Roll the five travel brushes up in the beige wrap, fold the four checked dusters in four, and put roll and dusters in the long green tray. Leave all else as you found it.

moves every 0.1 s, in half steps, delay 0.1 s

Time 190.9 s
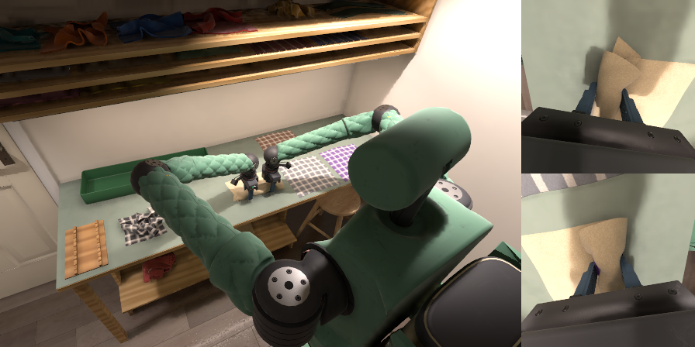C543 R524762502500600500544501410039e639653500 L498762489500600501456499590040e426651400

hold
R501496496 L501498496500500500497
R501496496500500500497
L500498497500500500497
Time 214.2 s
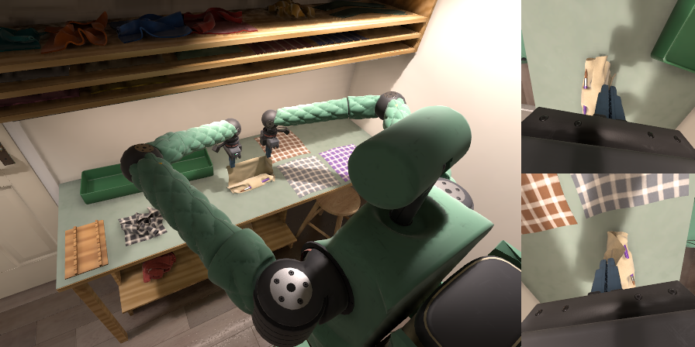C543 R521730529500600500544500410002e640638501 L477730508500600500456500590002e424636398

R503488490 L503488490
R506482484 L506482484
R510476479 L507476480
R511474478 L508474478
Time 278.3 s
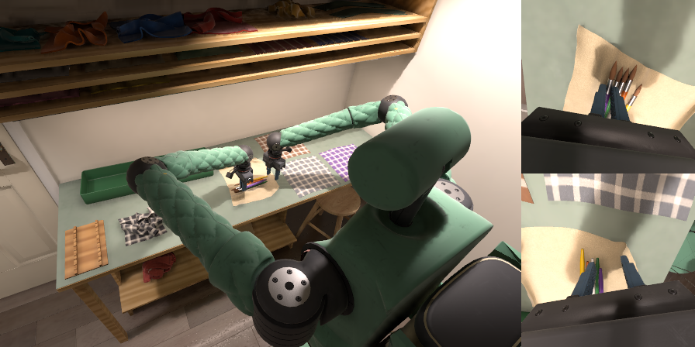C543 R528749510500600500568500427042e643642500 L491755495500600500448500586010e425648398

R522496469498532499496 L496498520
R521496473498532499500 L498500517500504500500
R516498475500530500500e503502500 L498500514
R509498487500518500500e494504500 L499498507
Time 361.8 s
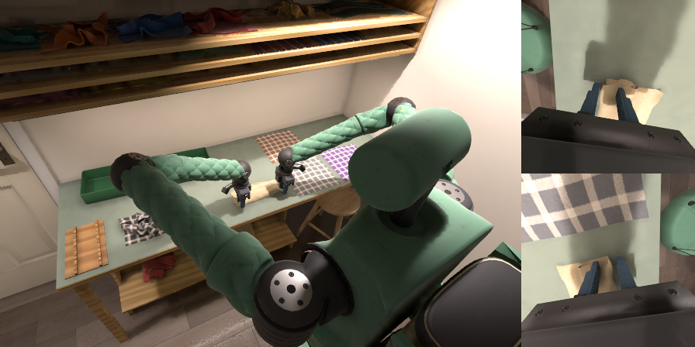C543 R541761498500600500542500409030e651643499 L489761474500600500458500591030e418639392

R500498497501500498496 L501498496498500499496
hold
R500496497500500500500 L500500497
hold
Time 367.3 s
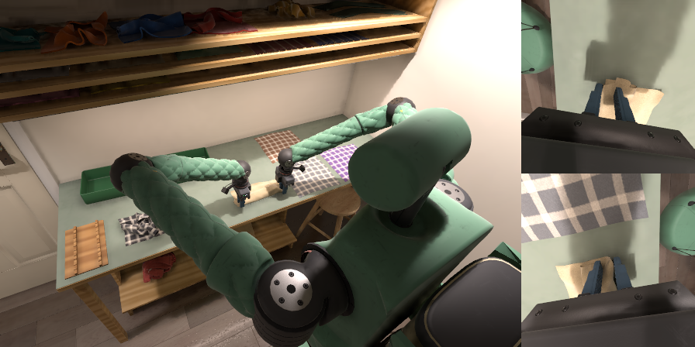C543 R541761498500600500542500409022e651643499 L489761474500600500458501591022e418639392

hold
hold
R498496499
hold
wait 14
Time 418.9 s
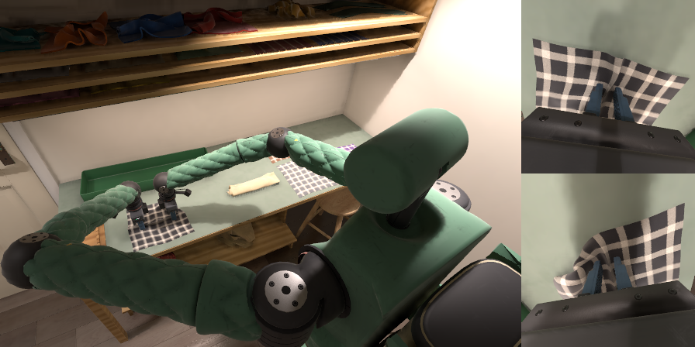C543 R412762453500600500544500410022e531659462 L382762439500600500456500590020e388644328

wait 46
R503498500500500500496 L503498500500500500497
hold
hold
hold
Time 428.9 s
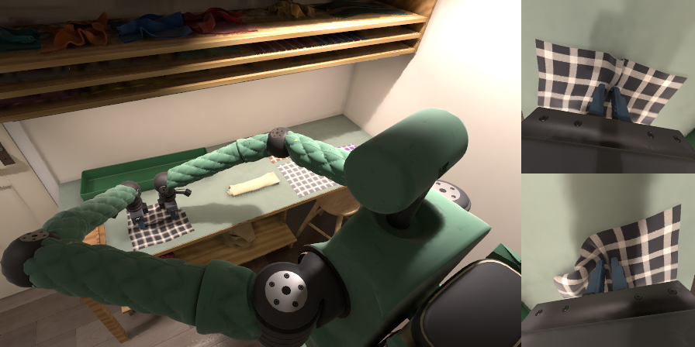C543 R412762453500600500544500410013e531659462 L382762439500600500456500590014e388644328

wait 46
R503498500500500500497 L503498500500500500496
R503498500500500500506
hold
hold
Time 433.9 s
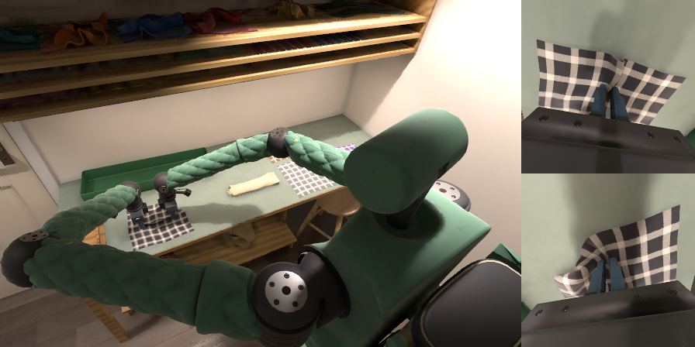C543 R412762453500600500544500410009e531659462 L382762439500600500456500590010e388644328

R503498497500500500497 L504498498500500500497
hold
R503498500500500500505 L501498498500500500504
R503498500499500502495 L503498500500500500495
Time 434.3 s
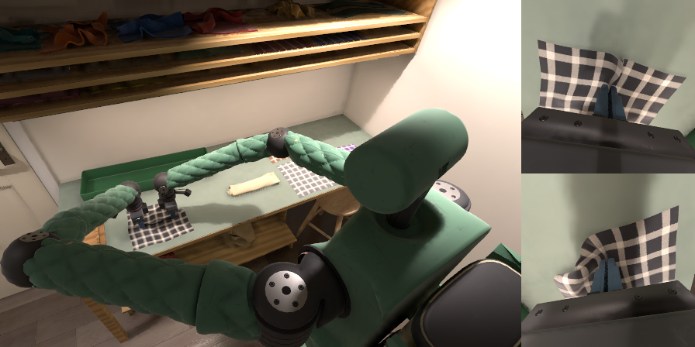C543 R412762453501600500544500410003e531659462 L382762439500600500456500590003e388644328

hold
hold
hold
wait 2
R503488500 L503488500
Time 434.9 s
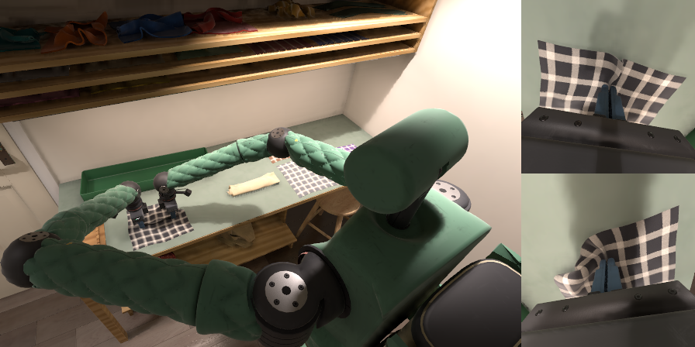C543 R412762453500600499544499410002e531659463 L382762439500600500456500590002e388644328

R502478501 L503478500
R502470501 L502468501
R502464501e485494487 L502464501
R500458506 L502458504
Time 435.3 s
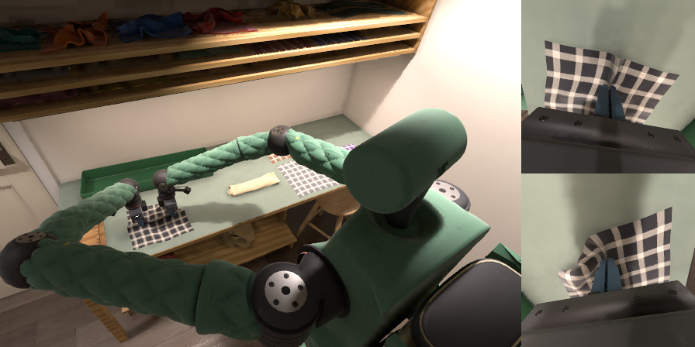C543 R412758454500600499544499410002e531657464 L381758439500600500456500590002e387642327

R498456509 L499454507
R498454511 L497452510e502492520
R495448515 L495450515e505488522
R494446516 L494448516e505488522
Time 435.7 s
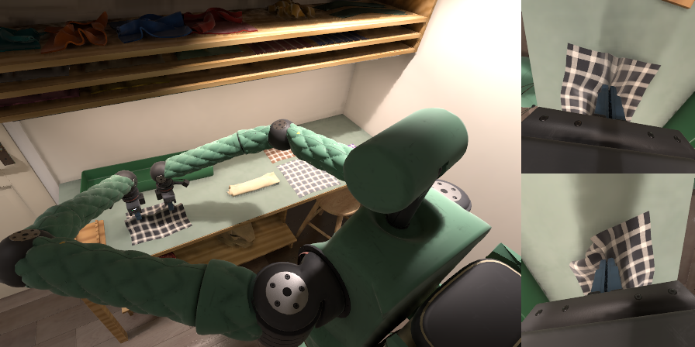C543 R411749456500600499544499410002e532652465 L381749441500600500456500590002e387639326

R494448519 L494448516
R493450520 L493448518
R493454520 L493454518
R490456521e475494476 L492454522
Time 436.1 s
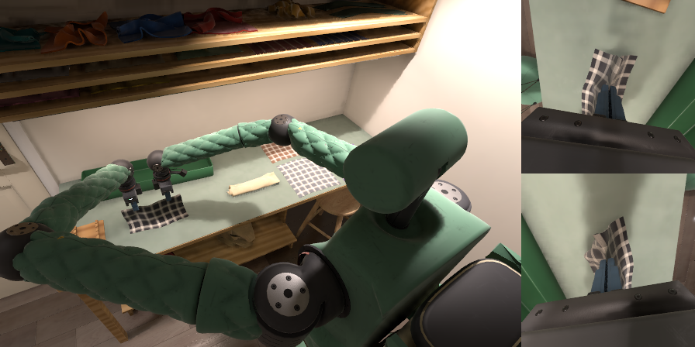C543 R409738460500600499544499410002e532647465 L379739445500600500456500590002e388634327

R490458523e474496475 L490456523
R492462522 L492462522
R496472517 L496472517
R498480511 L498480511
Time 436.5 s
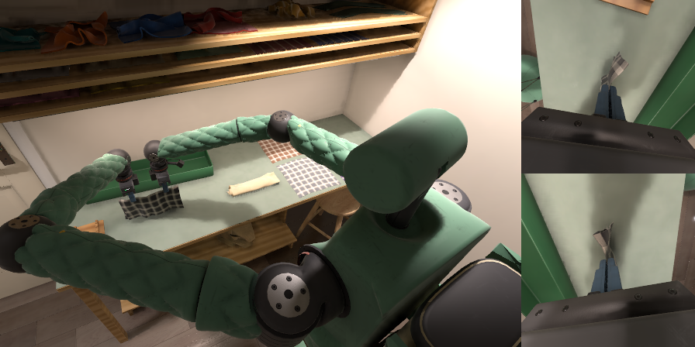C543 R407730465500600499544499410002e531642465 L376730450500600500456500590002e388632330

hold
hold
hold
R504498495 L503496497
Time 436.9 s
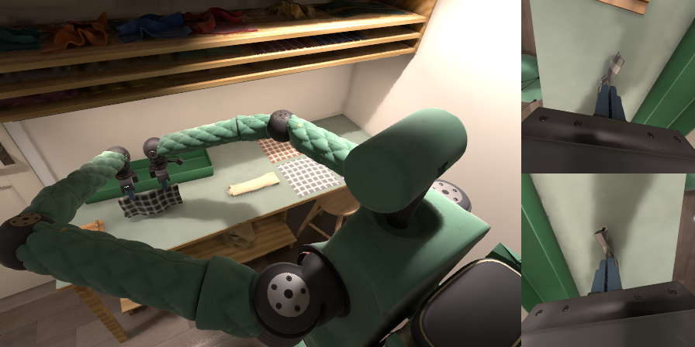C543 R406729466500600499544499410002e531642464 L376729451500600500456500590002e388631331

R508502488504500501500 L508502488502500501500
R513508482 L513508479503500503500
R516510475506500502500 L515510473506500502500e498508487
R518512470505500504500 L518512470506500502500
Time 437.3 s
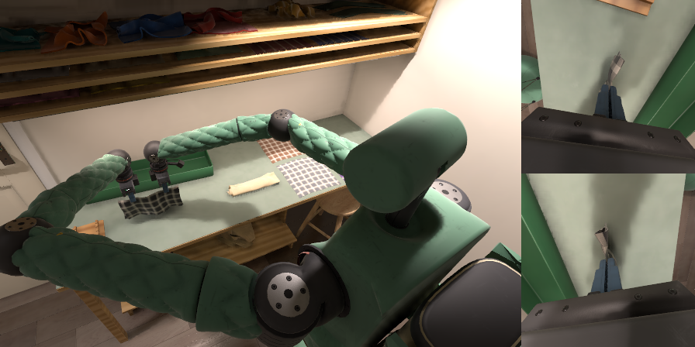C543 R408731463500600502544502410002e531641465 L377731448499600502456498590002e388631328

R519514469507500504500 L518514470507500504500
R518516470507500504500 L518516470509500505500
R517518467509500505500e489508491 L517518467509500505500
R517520467510500506500e488504490 L519520469512500505500
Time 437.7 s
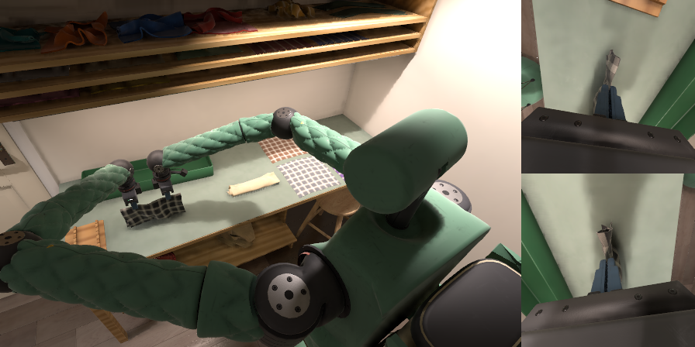C543 R410734458497600506544507411002e534640467 L380734443497600507456492590002e387632320

R519520469510500506500 L517520467512500505500
R519522469510500506500 L517522467510500506500
R518522470512500505500 L518524470510500506500
R516524472512500505500 L518524470512500505500
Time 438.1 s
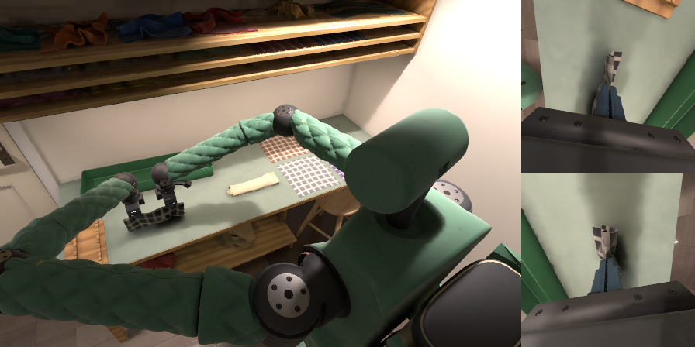C543 R414740450492598516544517412002e534638468 L384740435492598516457482588002e386634311

R516524472510500506500 L516526472512500505500
R516526472510500506500e482512484 L516526472510500506500
R518526473512500505500e482508482 L518526473510500506500
R515524473512500505500e480512480 L516524475512500505500
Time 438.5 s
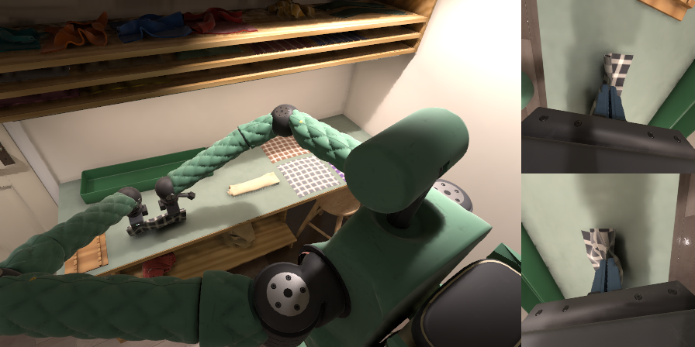C543 R417747444488596524543526414002e533637466 L387747429488596524458473586002e385637302

R514524475510500506500e480518480 L514526475512500505500e498516496
R513522479510500506500e480520483 L514522478510500506500e500516487
R514524480512500505500e488540490 L513522479510500506500e502522486
R513524479512500505500 L513524479512500505500
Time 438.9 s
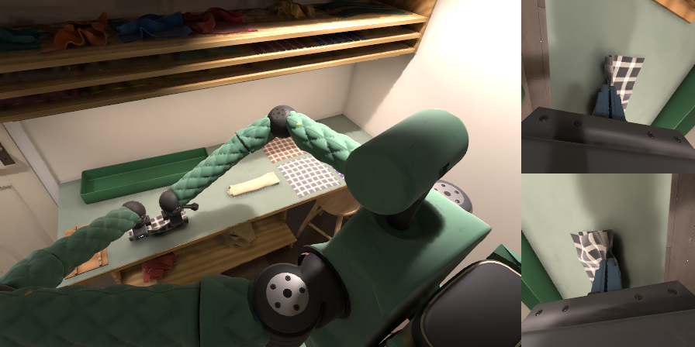C543 R419753439484594532541535416002e530637464 L389753424484594532459465584002e385640296

R511522481510500506500e494544492 L511520484512500505500
R510516485510500506500 L510516485510500506500
R510516488510500506500e491536489 L509514487510500506500
R509512487509500505500e491538489 L508512488509500505500
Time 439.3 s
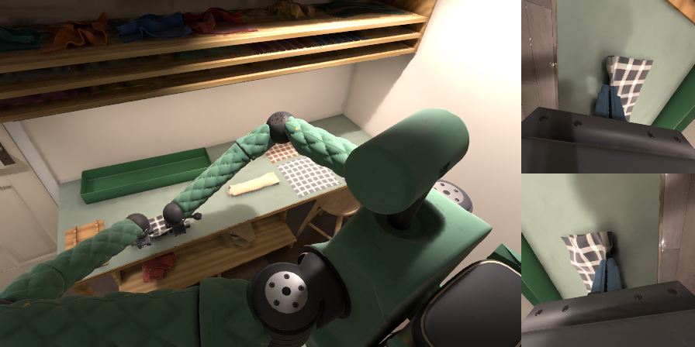C543 R421757436481590538540543419002e530643464 L391757421481590538460457581002e386644291

R508508491507500504500e494538492 L506510490507500504500
R505504494507500504500e494538492 L507506492507500504500
R504502495 L507502495506500502500
R503500497502500501500 L504498498
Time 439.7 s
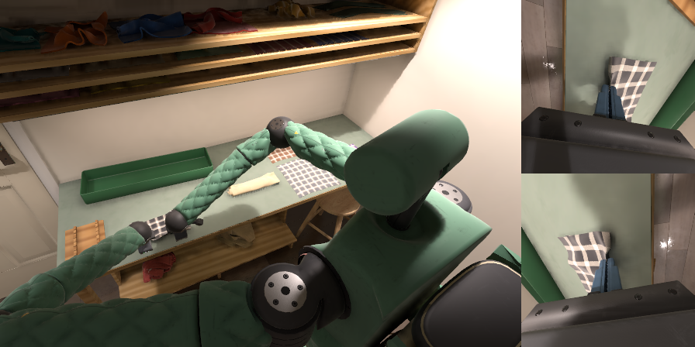C543 R422760433478587544538549422002e530648463 L392760418478587544461451578002e386646287

hold
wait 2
R504500498
hold
L503498500
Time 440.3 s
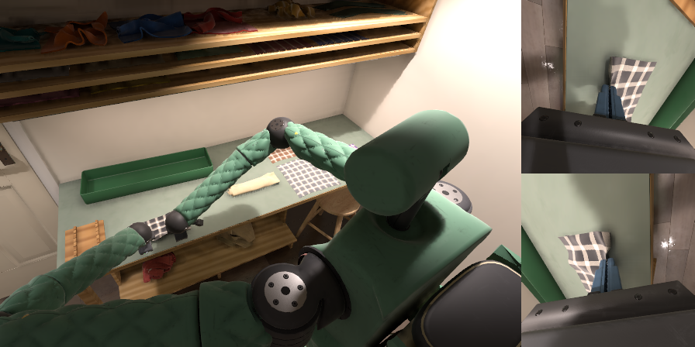C543 R422760433478587545538550422002e530648463 L392760418478587545461450578002e386647286

hold
hold
L500496500
hold
R503500500500500500514 L503496500499500502515
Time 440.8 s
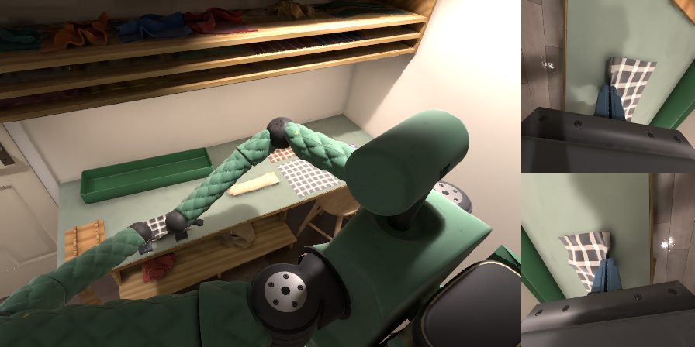C543 R422760433478587545538550422002e530648463 L392761418478587545461450578002e386647287

R503498500500500500506 L504496498499500502506
R503496497500500500510 L504494498500500500510
R503494497 L504494495
R505488494498500499504 L505488494500500500509
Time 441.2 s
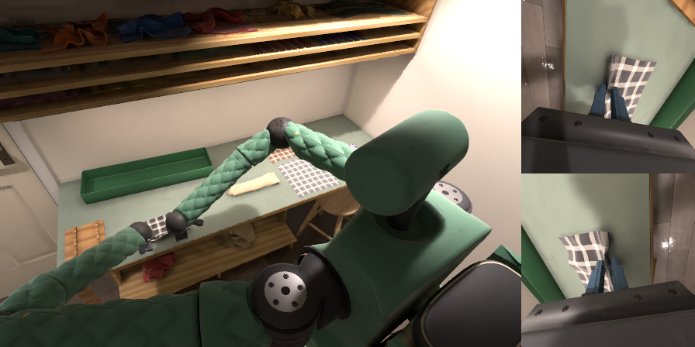C543 R422760433478587545538550422011e530648463 L392760418478587544462450578006e386647287

R511480491497500497500 L509480489498500499500
R516472487494500498503 L513472485494500498503
R522468487494500498500 L514468480494500498500
R520470488494500498500 L513470485494500498500
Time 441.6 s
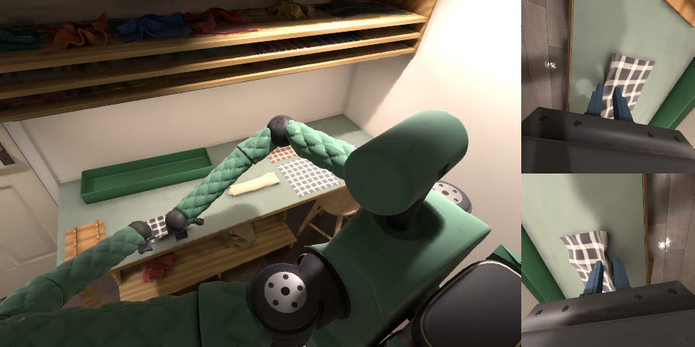C543 R424757431479588543539547421018e531646465 L393757416479588543461452579018e387645284

R511482493 L509482492
hold
hold
R501498498 L501498498
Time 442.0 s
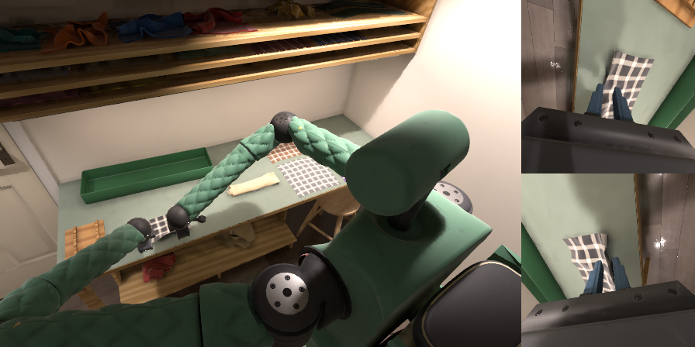C543 R426753430480589540539545420018e533644466 L395753414480589541461455580018e387644282

hold
hold
hold
hold
R518490510496500499503 L503494503497488495503
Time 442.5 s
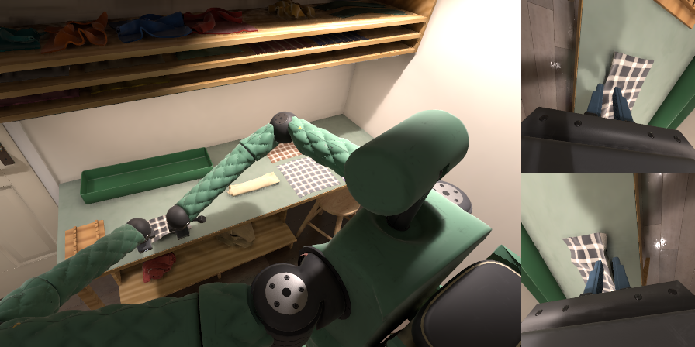C543 R426753430480589540539545420018e533644466 L395753414480589541461455580018e387644282

R533482523491500495505e527496523 L502490507492476488505e493492539
R542478534490500494500e536492531 L504486514492472485500
R547476535488500495500 L503486515492472485500
R551472539487500494500 L501488514492472485500
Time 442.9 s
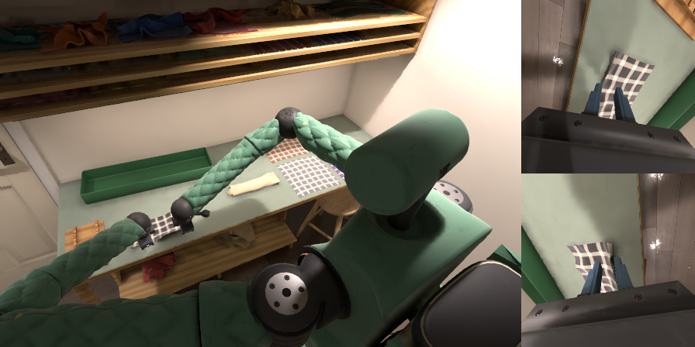C543 R432750434483592535541540418023e539642472 L395752416482592534446462575023e386642286

R553470540488500492504e548488536 L501484517492472485504
R553472543490500494500e549490534 L503486515490472487500
R556474543488500495500e555494534 L503488515490472487500e496498539
R557478544488500495500e555498534 L505490515493472486500e496504544
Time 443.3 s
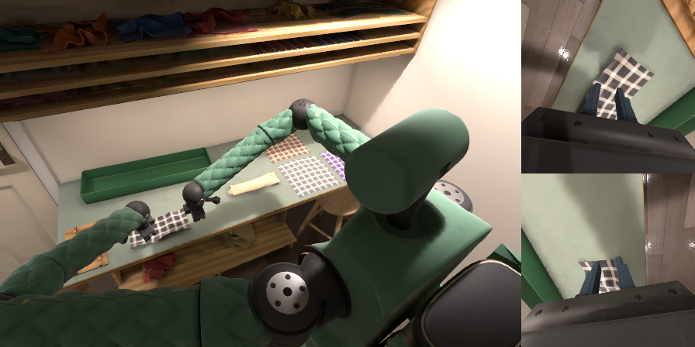C543 R443745443487595527542530414027e552638481 L394750419486596524427474563027e386641293

R559480545490500494504e555500531 L504492517493472486504e497500547
R560482546490500494500e558502531 L506490518492470488500e497500547
R562490548491500495500e557506528 L507496514494470492500e498506543
R565490550493500496500e563502528 L507498514495470493500
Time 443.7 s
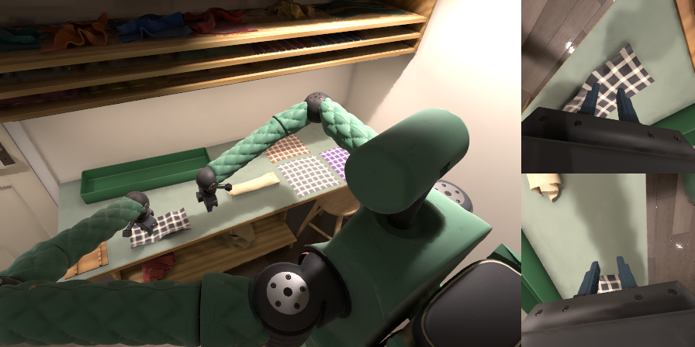C543 R456741453491598519543521412031e567635489 L395749423492598516413485547031e385641300

R569490551493500496500e564500526 L507500514497468495500
R571492556493500496500 L508500515497468495500
R574492558494500498503 L511502515497468495504
R580494561495502496500 L510504516495468496500
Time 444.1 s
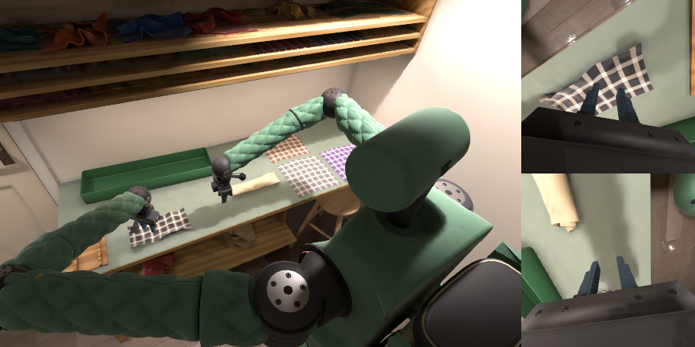C543 R470739465493599513544515411031e584633496 L396749427493599511403491525031e385640306

R581492562494502495504e572498517 L510500516497468497505
R577492561493500496500e572498514 L511500515498468496500
R576492559494500498500e573504513 L510502513497468495500
R574494555494500498500e566504509 L511502515497468495500
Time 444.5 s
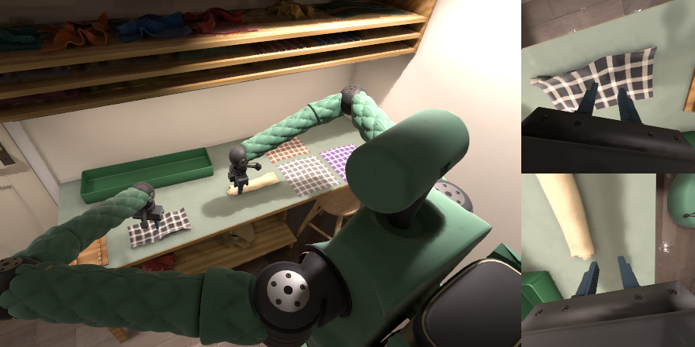C543 R487739478496600508544510411035e603632500 L398751430495600507400495500036e386643312

R572494554494500495500 L512502513497468495503
R568494550494500495500 L511504512495468496500e505512541
R559492545494500498503 L508500512495468496500e505508541
R554496538494500498500 L511502509497468495500e504508535
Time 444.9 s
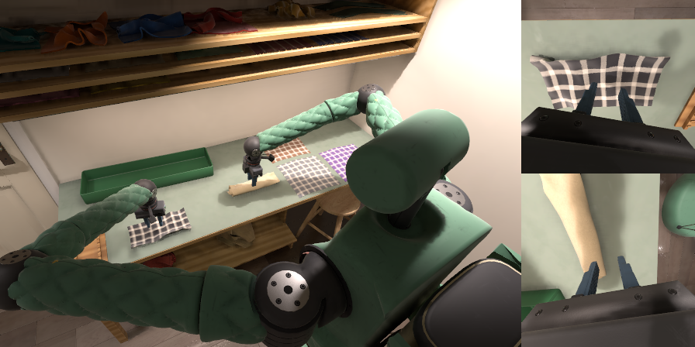C543 R501738489498600504544505410035e619631501 L400752433497600503402498479039e386644317

R546498532493500496500 L509500508497470495500
R524494518 L505496504498482499500
R509496505 L503498500500494500500
hold
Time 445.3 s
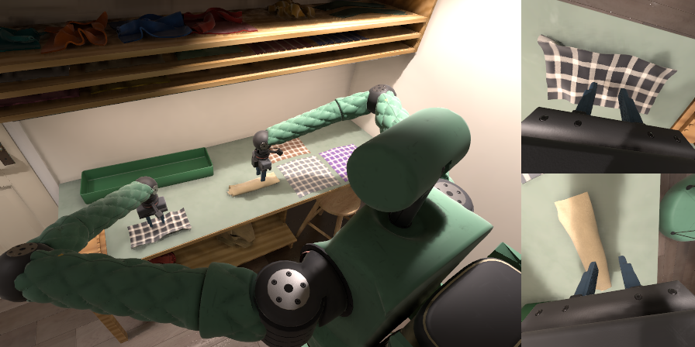C543 R512737497500600499544499410038e628631501 L401752435500600500410500456039e386644320

hold
hold
hold
hold
L501496498
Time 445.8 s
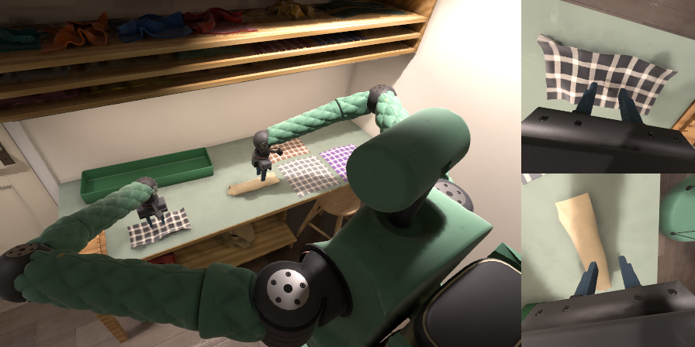C543 R512737497500600499544499410038e629631501 L401752435500600500410500456039e386644320

R501498498
hold
hold
R503498500
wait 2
L503504500
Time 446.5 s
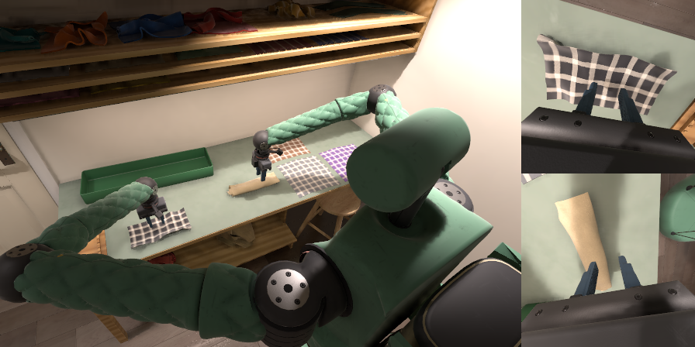C543 R512737497500600499544499410038e628632501 L401752435500600500410500456039e386644320

L504512501
L505520504
L505522504
L506522502
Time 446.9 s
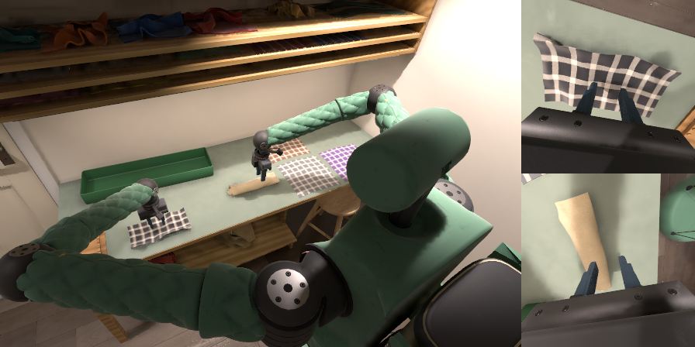C543 R512737497500600499544499410038e628632501 L401756436500600500410500456039e387646321

L503520503
L503518503
L504516501
Le505508525
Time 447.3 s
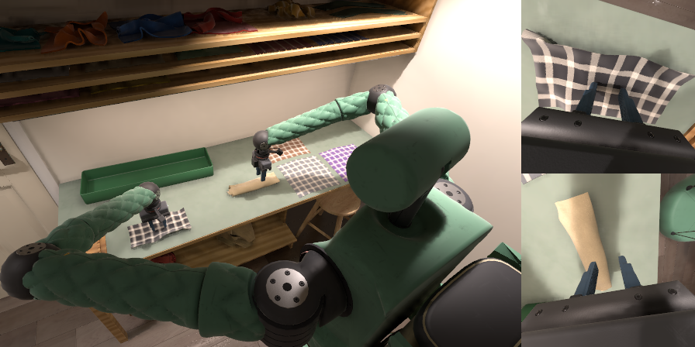C543 R512737497500600499544499410038e628632501 L402761437500600500410500456039e387649323

hold
hold
hold
L501498498500500500497
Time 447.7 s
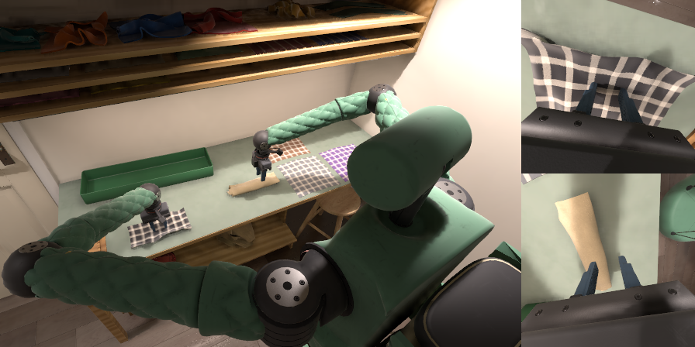C543 R512737497500600499544499410038e628631502 L402762437500600500410500456039e387648324

hold
hold
L503498500
L503498500500500500496
